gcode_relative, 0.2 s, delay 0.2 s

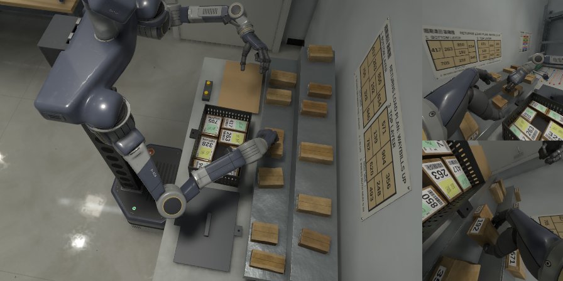R 575 -25 158, 49 6 -87, -4 100 5, 45, tips 15 17 124, 24 76 125, 6 77 125, -10 41 57, -22 41 52. L 461 221 317, 4 -73 -68, -82 37 -44, 77, tips 15 -1 124, 24 -93 126, 7 -93 126, -10 -41 66, -22 -39 59. Base. Camera 448 -649 1312, -8 47 -88, 98 18 0

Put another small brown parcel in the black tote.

T1 G91 G1 X-1.8 Y2.7 Z10.4 A5.7 B5.1 C-1.2 S29.6
T2 G91 G1 X2.8 Y-8.7 Z1.6 A-1.0 B0.0 C1.4 S77.0
